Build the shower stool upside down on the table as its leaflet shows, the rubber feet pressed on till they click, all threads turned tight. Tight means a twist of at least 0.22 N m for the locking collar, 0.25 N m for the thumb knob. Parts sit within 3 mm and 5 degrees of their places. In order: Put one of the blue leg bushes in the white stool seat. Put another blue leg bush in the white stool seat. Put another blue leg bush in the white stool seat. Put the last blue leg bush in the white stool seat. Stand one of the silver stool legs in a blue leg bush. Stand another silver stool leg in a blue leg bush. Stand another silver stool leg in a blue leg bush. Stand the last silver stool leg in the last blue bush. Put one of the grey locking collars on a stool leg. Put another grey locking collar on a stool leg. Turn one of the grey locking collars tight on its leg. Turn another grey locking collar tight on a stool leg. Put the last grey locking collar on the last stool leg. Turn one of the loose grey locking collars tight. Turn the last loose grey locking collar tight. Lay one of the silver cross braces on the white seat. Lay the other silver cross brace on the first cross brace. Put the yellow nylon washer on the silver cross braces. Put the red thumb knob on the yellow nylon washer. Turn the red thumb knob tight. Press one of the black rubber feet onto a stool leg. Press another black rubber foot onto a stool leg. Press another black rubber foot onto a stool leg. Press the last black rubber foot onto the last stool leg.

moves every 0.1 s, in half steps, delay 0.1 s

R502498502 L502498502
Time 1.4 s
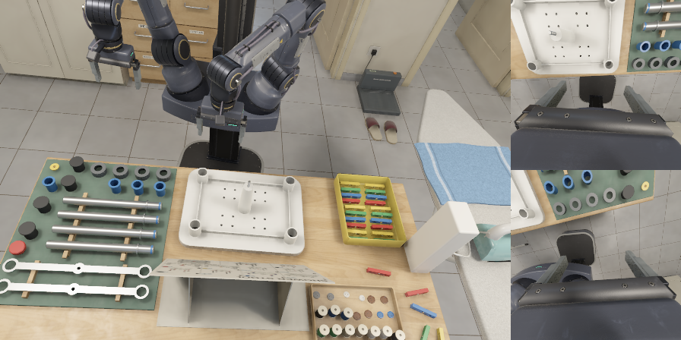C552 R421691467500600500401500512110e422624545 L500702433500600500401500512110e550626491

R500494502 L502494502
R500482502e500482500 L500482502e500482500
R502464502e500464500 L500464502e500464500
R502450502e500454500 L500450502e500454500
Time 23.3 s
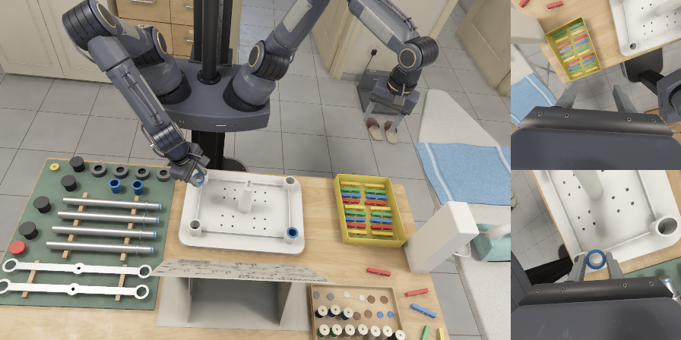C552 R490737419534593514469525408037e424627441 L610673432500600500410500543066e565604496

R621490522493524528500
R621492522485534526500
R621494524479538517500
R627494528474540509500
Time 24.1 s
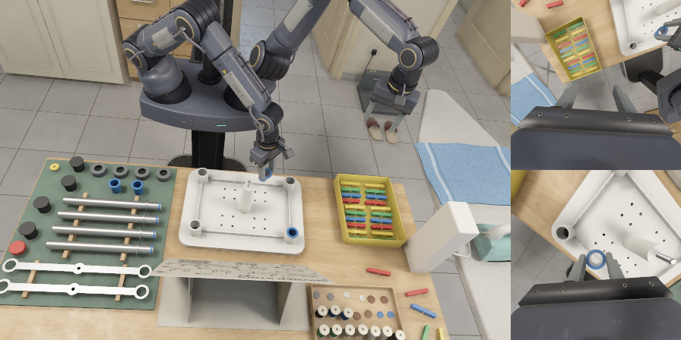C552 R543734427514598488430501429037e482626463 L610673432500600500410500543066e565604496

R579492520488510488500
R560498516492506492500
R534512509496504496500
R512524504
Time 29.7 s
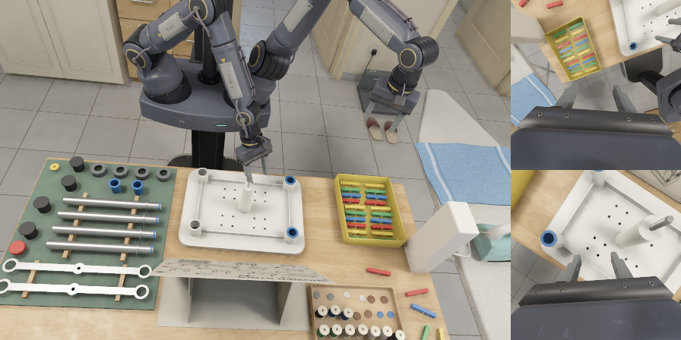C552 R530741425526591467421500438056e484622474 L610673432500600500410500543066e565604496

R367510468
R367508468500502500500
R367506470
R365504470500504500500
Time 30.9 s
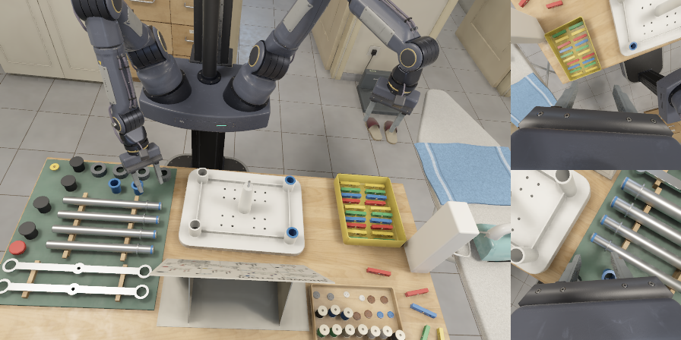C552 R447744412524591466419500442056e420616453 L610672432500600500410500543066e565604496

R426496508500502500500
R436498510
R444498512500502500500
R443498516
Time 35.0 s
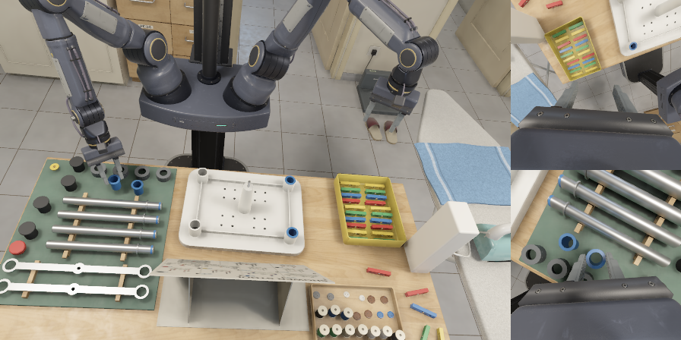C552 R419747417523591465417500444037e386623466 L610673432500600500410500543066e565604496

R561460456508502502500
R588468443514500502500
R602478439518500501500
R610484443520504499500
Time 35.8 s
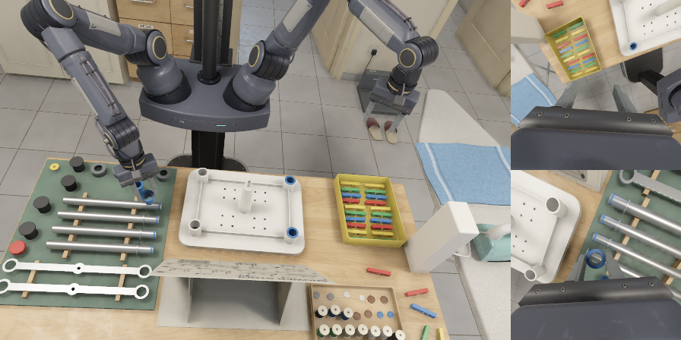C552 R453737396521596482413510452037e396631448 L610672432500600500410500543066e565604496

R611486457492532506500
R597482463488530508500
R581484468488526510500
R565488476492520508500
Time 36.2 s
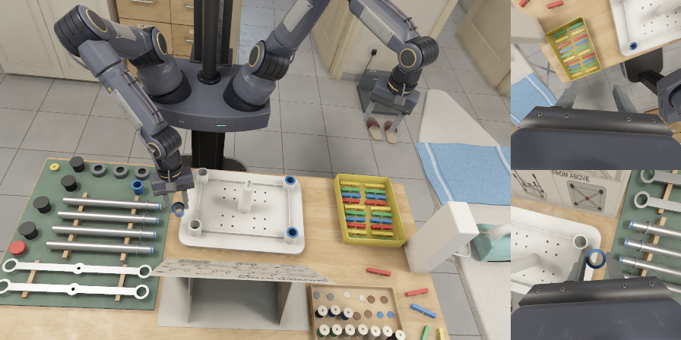C552 R477734387513596475404506471037e419630439 L610673432500600500410500543066e565604496

R547496483496516506500
R524512489498510502500
R508524496498504500500e514518486
R500518500
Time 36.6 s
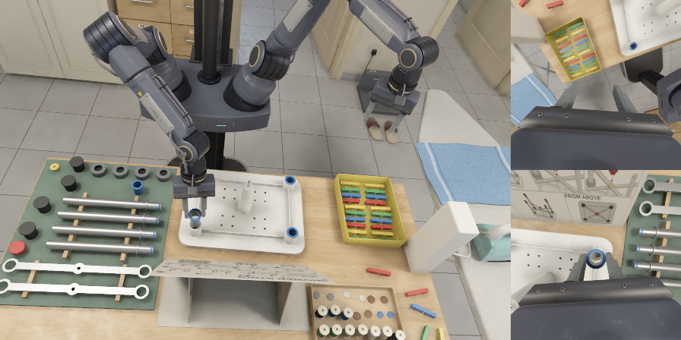C552 R487734382505595470401500483037e433631437 L610673432500600500410500543066e565604496

hold
R498498504500500500500
hold
R498498502
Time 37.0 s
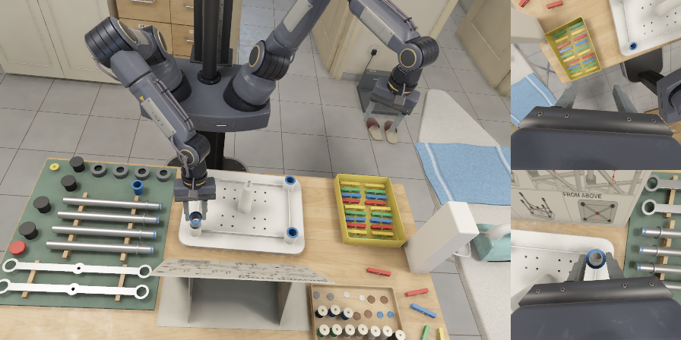C552 R488736382505595469401500483037e433633436 L610673432500600500410500543066e565604496

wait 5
R496498502
hold
hold
hold
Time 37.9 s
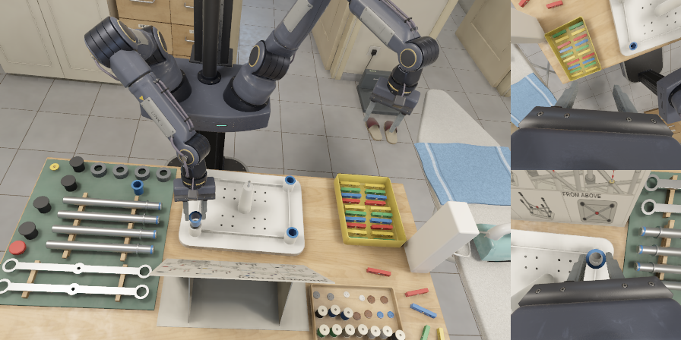C552 R487736382505595470401500483037e433633436 L610673432500600500410500543066e565604496

R496504504500500502500
R494508504498500504500
R496510504498500504500
R498508502
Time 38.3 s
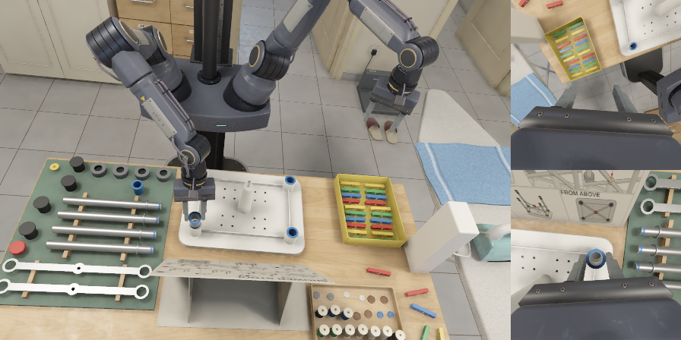C552 R487737382504595469401498483037e434633436 L610673432500600500410500543066e565604496

R498506500
R498504500
R498502502498500500500
R498502502494500500500
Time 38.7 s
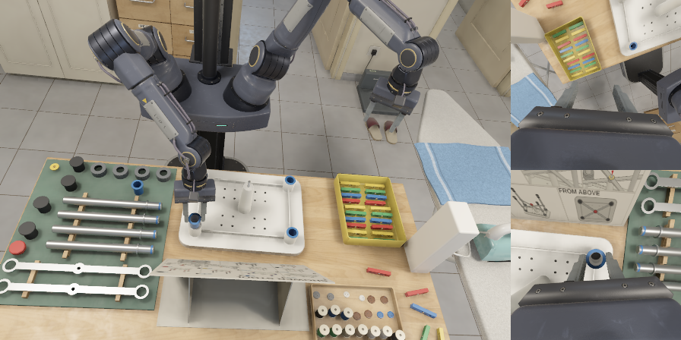C552 R487739382503595469401498483037e435633435 L610673432500600500410500543066e565604496

R498504504488500498500
R496506506486500498500
R496506508486500498500
R496504508490500498500
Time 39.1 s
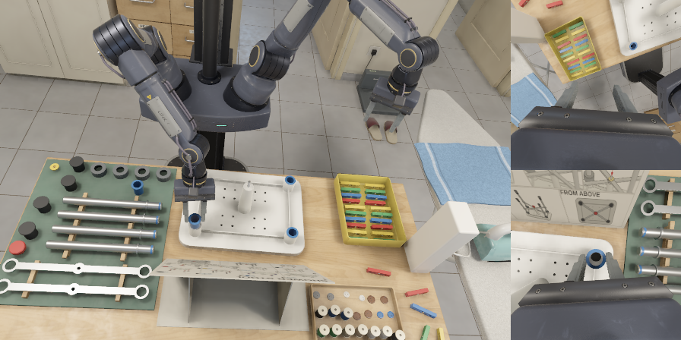C552 R487740383505592461401498483037e437631437 L610673432500600500410500543066e565604496

R496502506494500500500
hold
hold
hold
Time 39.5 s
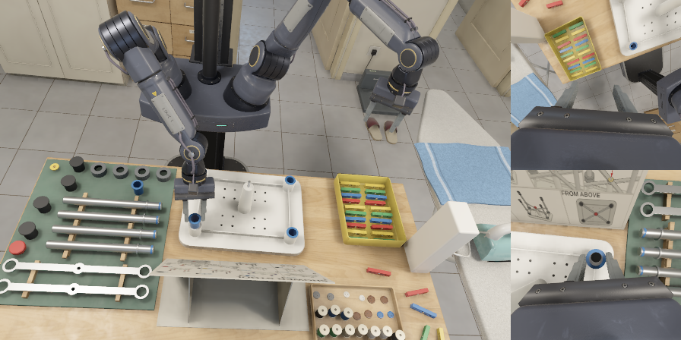C552 R487741383505590457401498483037e440629438 L610673432500600500410500543066e565604496

R498514502
R498528502
R498534502
R498526504
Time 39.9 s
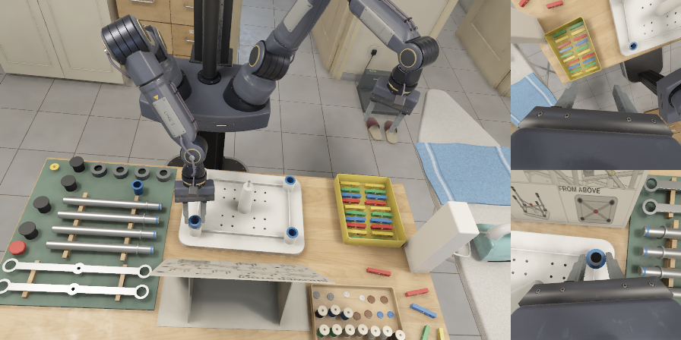C552 R487744383505590457401498483037e442631437 L610673432500600500410500543066e565604496

R498514504
hold
R498500502
hold
R498500502500500500519
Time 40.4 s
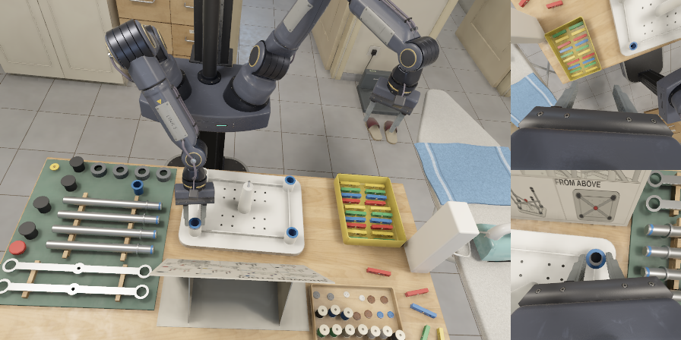C552 R487747383505590457401497483037e444633436 L610673432500600500410500543066e565604496

hold
hold
hold
R498498502
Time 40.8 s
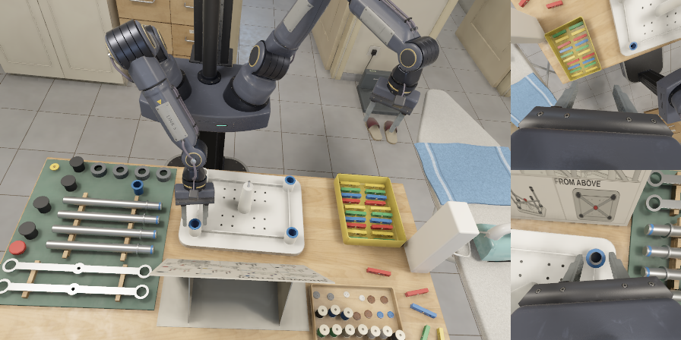C552 R487748383505590457401497483055e444633436 L610673432500600500410500543066e565604496

hold
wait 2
R498474502
R494452504502498500500
R475454519504484498500
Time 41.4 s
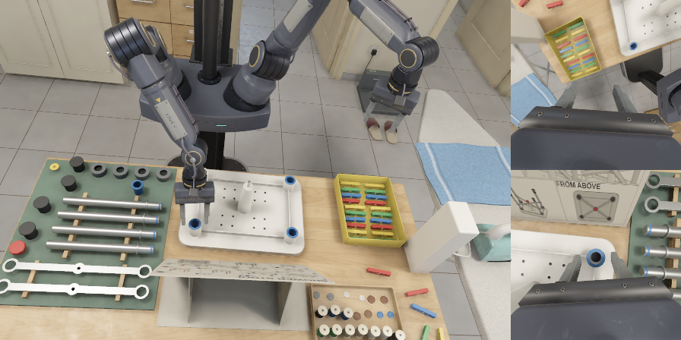C552 R487744383505590457401497483056e443632437 L610673432500600500410500543066e565604496

R453474537508466498500
R433490548514454498500
R422500556518448499500
R416506558516446498500
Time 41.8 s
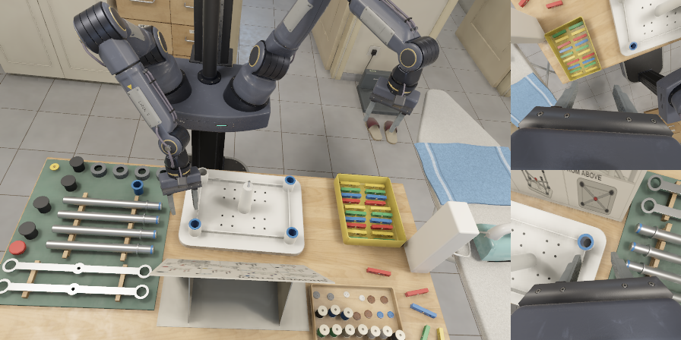C552 R476739391515593467409500459056e427627440 L610673432500600500410500543066e565604496

R416506558512446498500e365528522
R408506559502452496500e375522538
R400506561494460494500e384510559
R402506559488478494500e416492567
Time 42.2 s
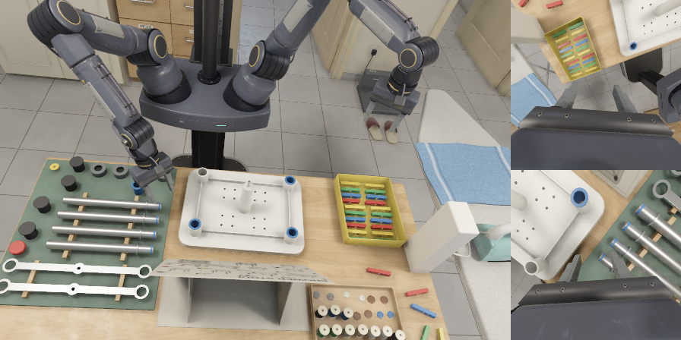C552 R458741404527594479430505429056e399631447 L610673432500600500410500543066e565604496

R406508557486492494500e440482570
R420508552488498496500e456484561
R437512542492498498500e465496545
R463518527496494500500e475508519
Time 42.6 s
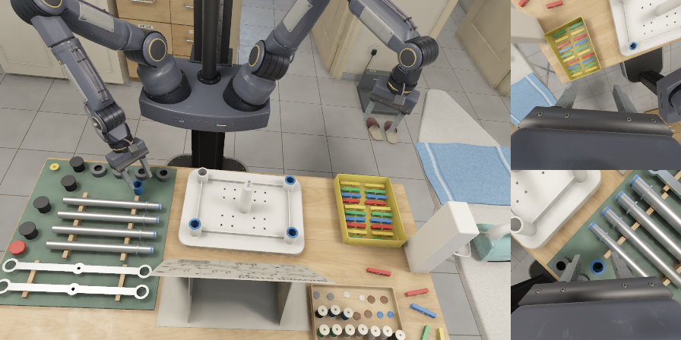C552 R440742415532591473435500424056e385628461 L610672432500600500410500543066e565604496

R482522513500494500500e486514500
R494514506
hold
hold
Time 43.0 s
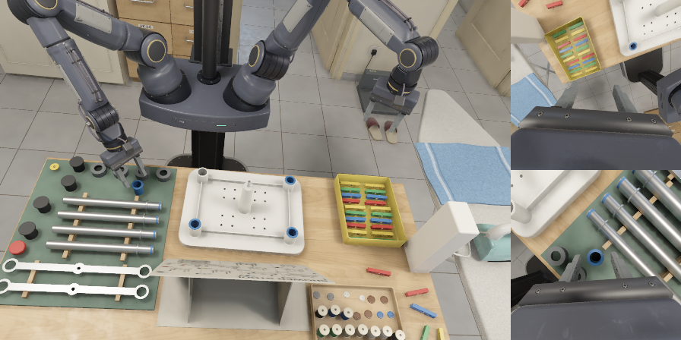C552 R436746418533591474437500422056e382630463 L610673432500600500410500543066e565604495

hold
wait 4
R502516502
R502532502
R502536504500498500500
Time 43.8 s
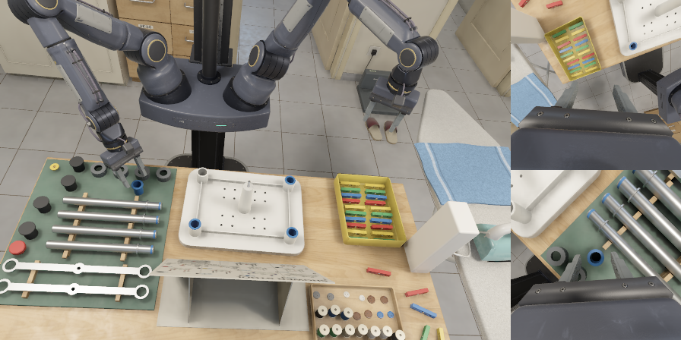C552 R436747418533591474437500422056e383630462 L610672432500600500410500543066e565604496

R502530504e567486452
R498516502e561484466
Re532490485
hold
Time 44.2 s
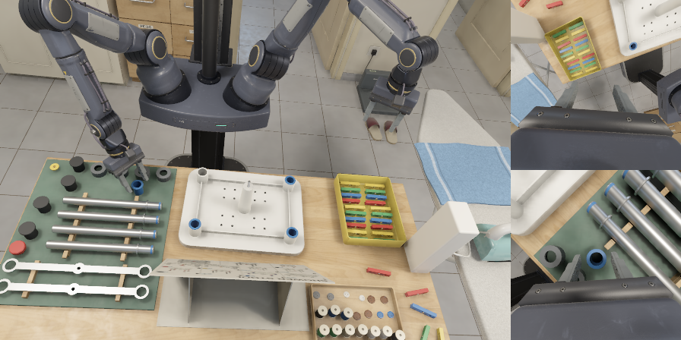C552 R437753418533591474438500422056e394628453 L610672432500600500410500543066e565604496

R500498502500500500466
hold
hold
hold
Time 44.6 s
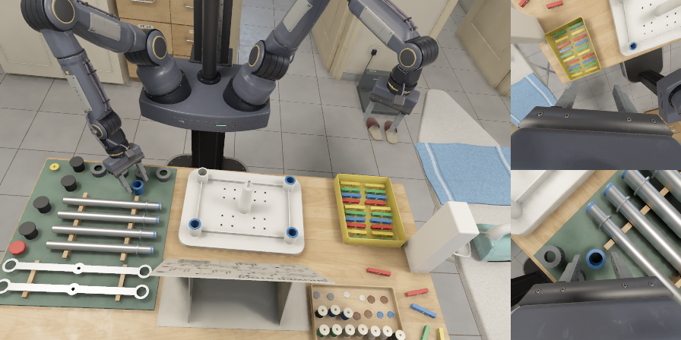C552 R437753418533591474438500422056e395628453 L610672432500600500410500543066e565604496

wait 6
R500500502
hold
hold
R502488502e520484503
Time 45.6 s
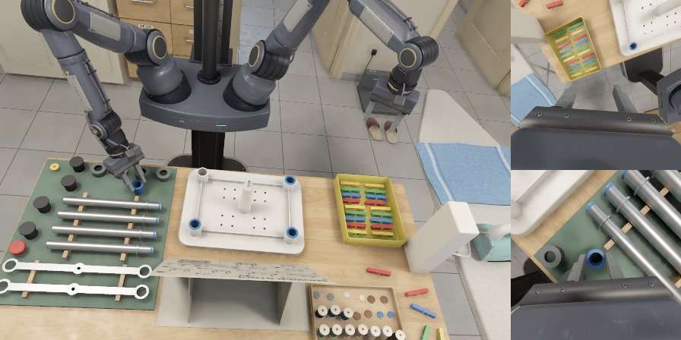C552 R437753418533591474438500422037e395628453 L610672432500600500410500543066e565604496

R500474502e540468509
R502466502500502500500e554458512
R508462500500506502500e560456516
R516462496498510506500e553462518
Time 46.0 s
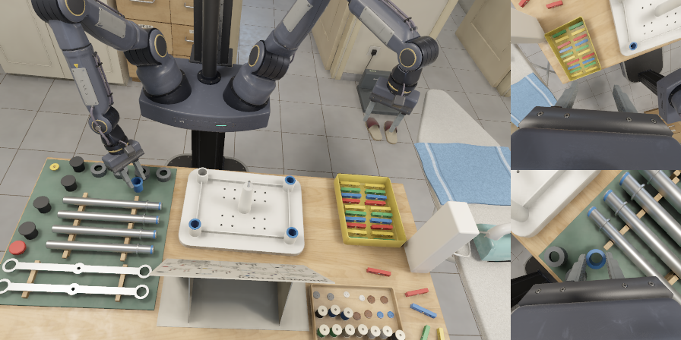C552 R437748418533591474437500422037e401622454 L610672432500600500410500543066e565604496

R530476493498514510500e522482511
R546488491498518516500e484510498
R562492492495520518500e483524477
R580486488492520516500e515522464
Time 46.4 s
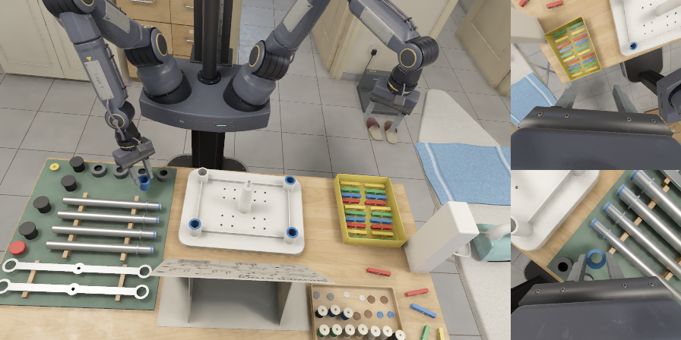C552 R445744416521593470429493430037e406618456 L610673432500600500410500543066e565604496

R608480503494520504500
R623474522496520492500
R623466542502526484500
R608462555509532480500
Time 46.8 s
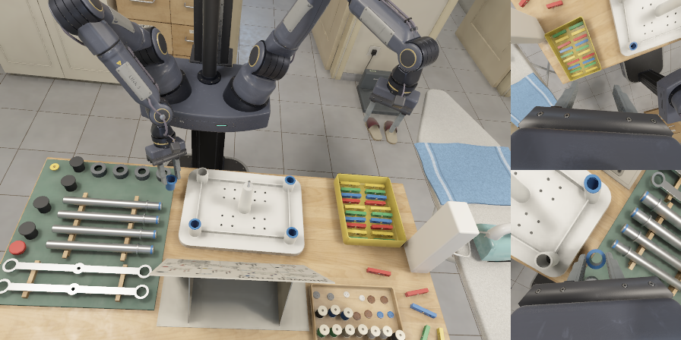C552 R468739417515592464420490441037e413622449 L610673432500600500410500543066e565604496

R586464561512538486500
R560474558514538496500
R540486551514534502500
R527498543510528502500
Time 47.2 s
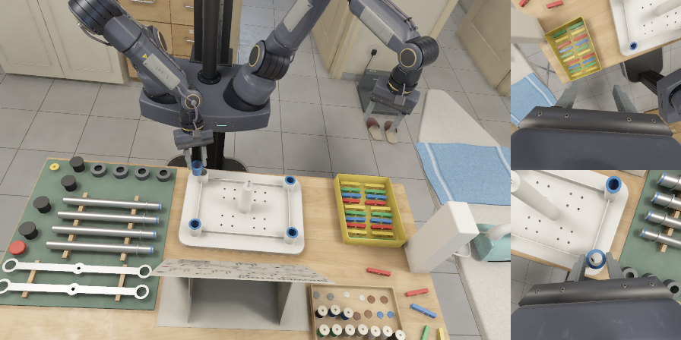C552 R485733429512594468406500465037e424620448 L610673432500600500410500543066e565604496

R513514524506516502500
R504524508502506500500
R498518502500502500500
hold
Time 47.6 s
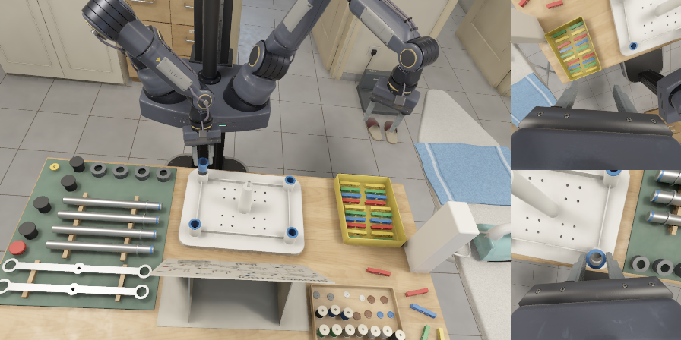C552 R488736433508595470403500475037e431621446 L610673432500600500410500543066e565604496

hold
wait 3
R498498500
hold
R496498500
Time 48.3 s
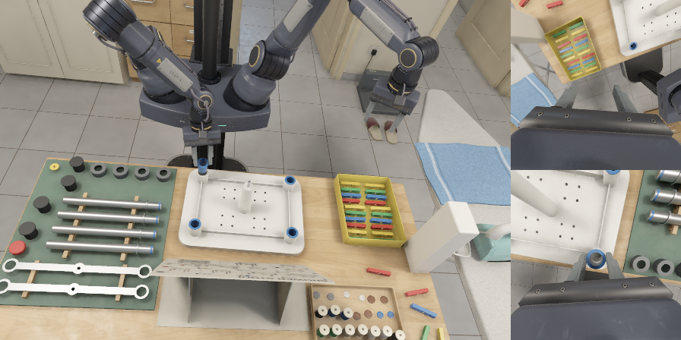C552 R488736433508595470403500475037e432621445 L610673432500600500410500543066e565604496

hold
hold
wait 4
R500504502
R502510500
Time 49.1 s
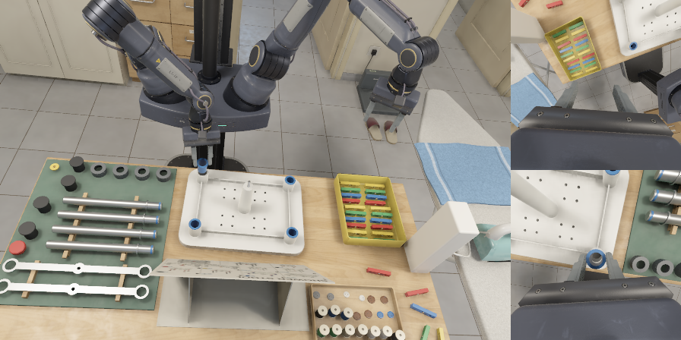C552 R487736432508595470403500475037e432621445 L610673432500600500410500543066e565604496

R500510500
R498508502
R498506502
R500504500
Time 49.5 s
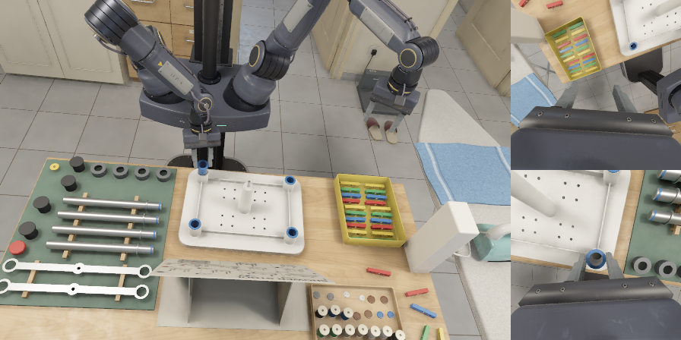C552 R488739432508595470403500475037e433623444 L610673432500600500410500543066e565604496

R500504500498500500500
R498504502494500498500
R496506506488500498500
R496506508486500498500
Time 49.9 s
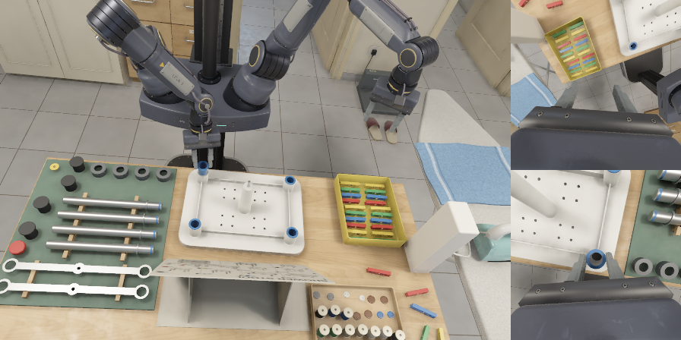C552 R488740432508594468403500475037e434623443 L610673432500600500410500543066e565604496

R498504508486500498500
R498504506490500496500
R498502504494500498500
hold
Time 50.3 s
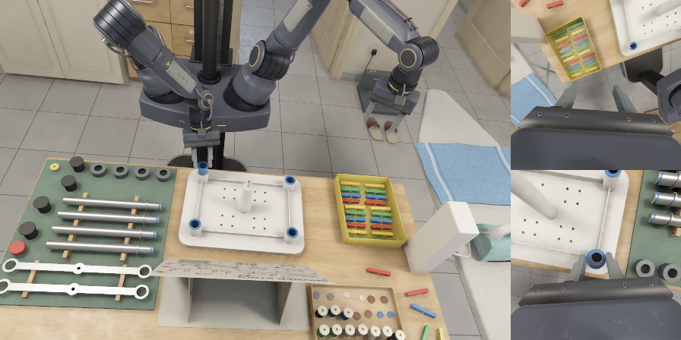C552 R488741433510591459403500475037e438624443 L610673432500600500410500543066e565604496

R498500502500500500500
hold
R498502502
R498514502
R498526502
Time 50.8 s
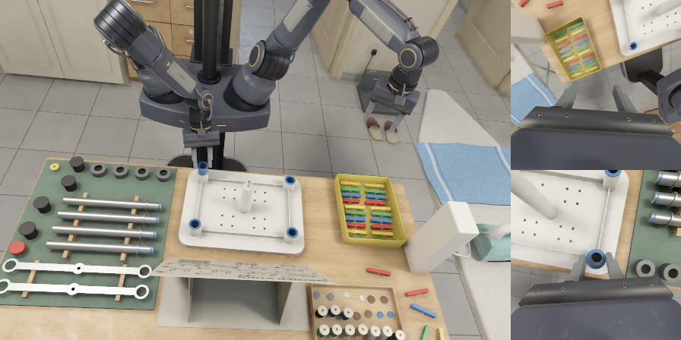C552 R488741433510591459403500475037e438625442 L610673432500600500410500543066e565604496

R500530502
R500526502
R500516502
hold
